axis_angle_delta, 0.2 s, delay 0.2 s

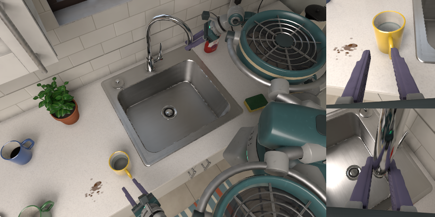R 413 -429 398, 69 12 -72, 17 -99 0, 23. L 484 182 285, 70 -48 -53, -57 -82 0, 35. Camera 336 287 1141, 12 -46 -88, -97 -26 0

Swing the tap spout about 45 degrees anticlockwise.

right position: 0.0 -0.2 0.0; rotation: 0.01 0.20 -0.98 0.5; gripper: 1.8
left position: 0.0 0.0 0.0
